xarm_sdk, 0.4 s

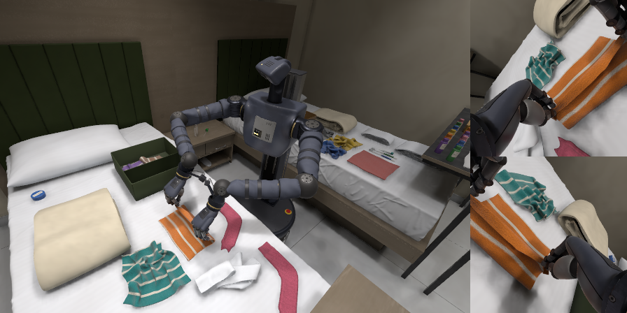R 604 -137 660, -11 -9 -99, 99 -3 -10, 0, tips 14 49 122, 22 49 125, 2 51 127, -12 47 121, -28 49 109. L 642 73 658, -6 14 -99, -94 33 10, 0, tips 16 -38 125, 22 -52 126, 4 -50 126, -12 -47 122, -27 -48 109. Base. Camera 1055 478 1437, -68 -47 -56, -60 79 7
right.set_servo_cartesian([603.7, -137.1, 659.8, -174.0, 5.6, 88.9])
right.set_gripper_position(0)
right.move_thumb(14.0, 49.3, 122.0)
right.move_index(22.2, 48.8, 125.2)
right.move_middle(1.9, 50.7, 126.9)
right.move_ring(-12.2, 46.6, 121.3)
right.move_little(-27.9, 49.1, 109.3)
left.set_servo_cartesian([642.1, 72.9, 658.4, 174.0, 6.1, -109.7])
left.set_gripper_position(0)
left.move_thumb(16.0, -37.8, 124.8)
left.move_index(22.0, -52.5, 126.1)
left.move_middle(4.1, -50.1, 125.9)
left.move_ring(-12.4, -47.4, 122.1)
left.move_little(-27.1, -48.4, 108.9)
base.move(0.0, 0.0, 0.0)

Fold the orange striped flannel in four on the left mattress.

right.set_servo_cartesian([626.1, -142.4, 645.5, -171.5, 5.7, 88.3])
right.move_thumb(20.6, 81.7, 101.2)
right.move_index(17.8, 25.3, 112.9)
right.move_middle(5.4, 36.5, 118.6)
right.move_ring(-12.2, 46.7, 121.3)
left.set_servo_cartesian([662.0, 69.2, 643.9, 171.2, 6.0, -109.7])
left.move_thumb(20.9, -79.4, 100.9)
left.move_index(18.8, -28.3, 113.8)
left.move_middle(5.1, -36.5, 118.0)
left.move_ring(-12.4, -47.3, 122.1)
left.move_little(-27.5, -49.1, 108.9)
base.move(0.1, 0.0, 0.0)
